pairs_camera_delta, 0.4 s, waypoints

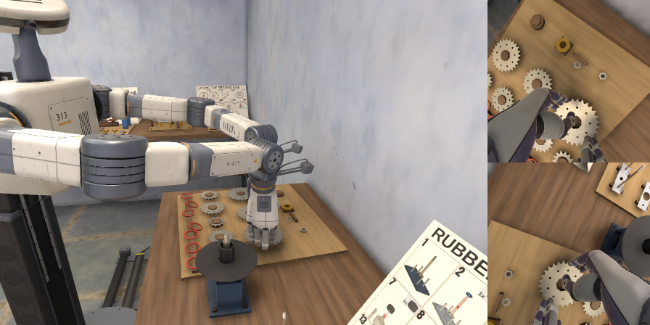R 68 163 788, 5 44 90, -2 90 -44, 33, tips 23 57 117, 21 102 126, 4 108 124, -12 104 121, -28 102 103. L 68 150 824, 2 93 -36, -1 -36 -93, 33, tips 24 -58 116, 21 -103 125, 4 -108 125, -13 -104 122, -28 -102 103. Base. Camera 526, 0 -93 -36

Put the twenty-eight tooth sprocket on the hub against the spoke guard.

R: position x=-2 y=-32 z=-10 grip=-2 thumb thumb_x=+0 thumb_y=+0 thumb_z=+0 index index_x=+0 index_y=+1 index_z=-1 middle middle_x=+0 middle_y=-5 middle_z=+1 ring ring_x=+0 ring_y=+0 ring_z=+0 | L: position x=-1 y=-31 z=-14 rotation rx=-0.4 ry=+0.0 rz=+0.0 grip=-2 thumb thumb_x=+0 thumb_y=+0 thumb_z=+0 index index_x=+0 index_y=+1 index_z=+1 middle middle_x=+0 middle_y=+4 middle_z=+1 ring ring_x=+0 ring_y=+0 ring_z=+0 | base forward=+0 left=+0 turn_left=+0.0
